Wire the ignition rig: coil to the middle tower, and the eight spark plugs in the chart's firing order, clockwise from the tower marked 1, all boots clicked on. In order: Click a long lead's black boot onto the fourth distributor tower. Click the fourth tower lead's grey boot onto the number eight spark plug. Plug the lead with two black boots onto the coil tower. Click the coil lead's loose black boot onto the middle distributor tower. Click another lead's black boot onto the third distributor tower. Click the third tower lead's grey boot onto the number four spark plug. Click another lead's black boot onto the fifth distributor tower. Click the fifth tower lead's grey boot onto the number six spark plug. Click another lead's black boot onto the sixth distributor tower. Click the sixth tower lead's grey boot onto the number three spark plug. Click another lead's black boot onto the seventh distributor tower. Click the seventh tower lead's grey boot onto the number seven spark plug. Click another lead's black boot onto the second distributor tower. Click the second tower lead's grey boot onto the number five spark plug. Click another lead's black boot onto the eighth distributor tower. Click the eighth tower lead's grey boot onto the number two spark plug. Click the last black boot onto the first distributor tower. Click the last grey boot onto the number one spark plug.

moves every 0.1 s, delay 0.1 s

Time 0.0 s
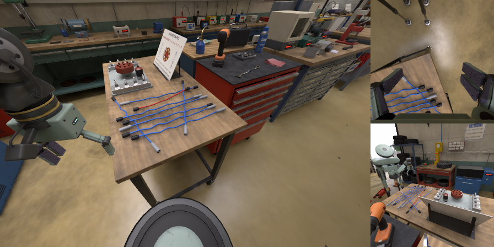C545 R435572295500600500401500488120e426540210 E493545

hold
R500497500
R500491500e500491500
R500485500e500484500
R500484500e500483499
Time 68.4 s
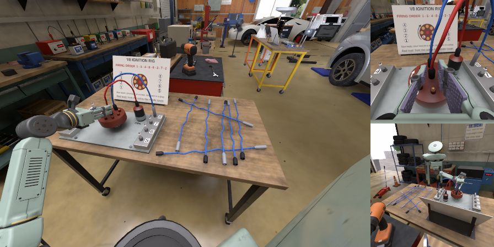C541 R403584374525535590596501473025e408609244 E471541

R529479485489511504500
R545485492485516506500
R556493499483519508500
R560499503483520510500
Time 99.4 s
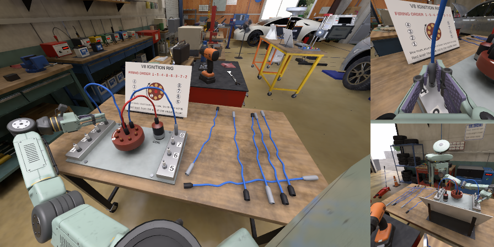C541 R392597377570526567569501428016e412605275 E471541

hold
R501506501498500500500
R500504501499500499500
R500501501500500499500
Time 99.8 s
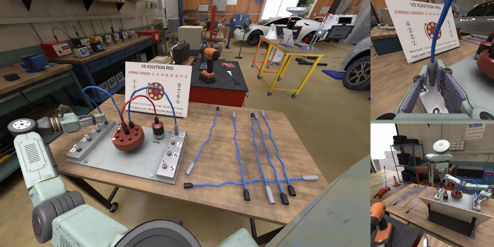C541 R392598376570526567569501428016e412605275 E471541

R500498500
hold
hold
R500498500501500499511
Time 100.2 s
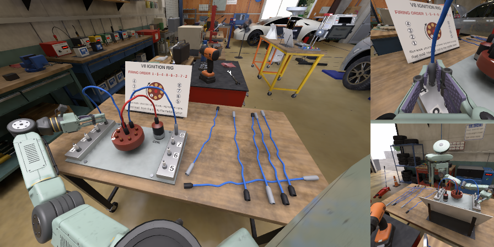C541 R392597376570526567569500428016e412605275 E471541

hold
R500499500500500500500
hold
R499499499
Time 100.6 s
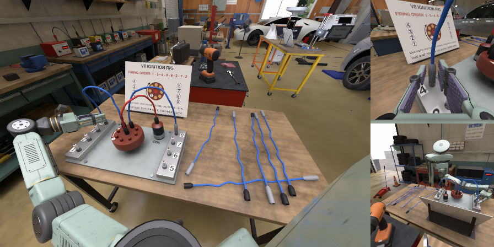C541 R392597376570525567569500428027e412605275 E471541

R497498497
R493493493
R489486488
R490478480498503502500
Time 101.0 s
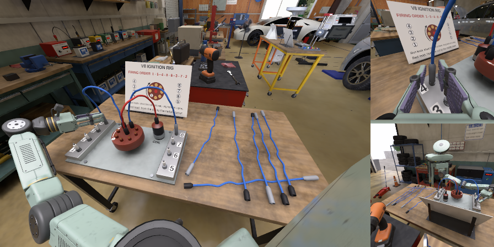C541 R390594374570525567569500428027e412604274 E471541

R496472473496506504500
R508468467494510506500
R522468463493514509500
R533471461492517512500e490475481
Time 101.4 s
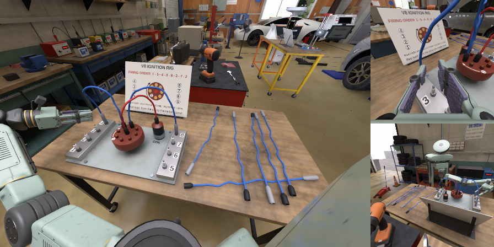C541 R391582362575534557561500421027e408595271 E471541

R542476461492520513500e489468471
R548481463493521514500e490464470
R551485467494521514500e493461472
R555487471495521514500e496453476
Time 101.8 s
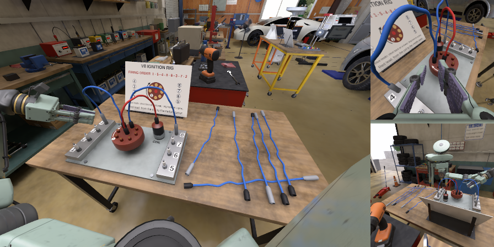C541 R410572345578555530536501407027e404583260 E471541

R556489474496521515500e501448479
R558492477497522515500e505452488
R560494481498523515500e508455497
R560496487500523515500e509464509
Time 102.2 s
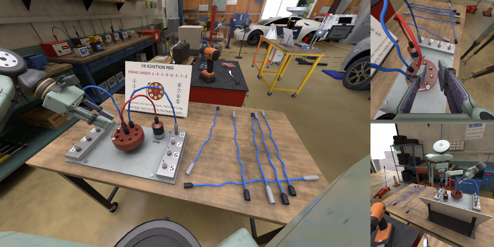C541 R435567335567574503504500400027e404562251 E471541

R561497491502523515500e509474520
R561499498503523514500e511478530
R562501504504524514500e515477539
R560504511505524513500e519479545
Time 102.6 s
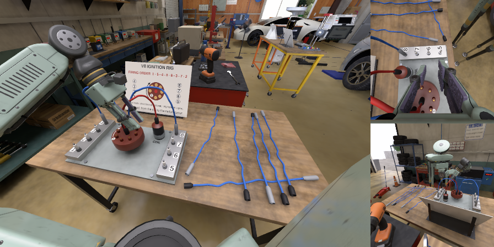C541 R462567332546587485470500405027e408548259 E471541

R559506517507524512500e523486554
R556509523508524511500e527492558
R553510529508523510500e533492556
R550511533508522508500e537493552
